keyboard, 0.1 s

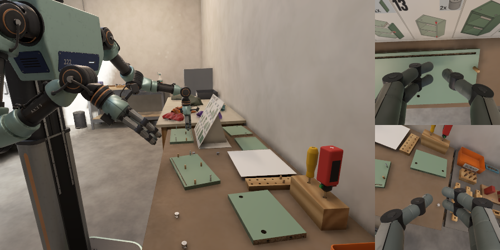R -101 173 554, 74 67 -3, 26 -33 -91, 14, tips 0 -16 145, 12 15 146, -12 15 147. L -12 380 1387, 4 100 0, -6 0 -100, 13, tips 0 16 146, 12 -15 147, -12 -14 146. Base. Camera 458, -1 25 97, 100 4 0

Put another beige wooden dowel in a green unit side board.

L> d5 r2 s21 l1
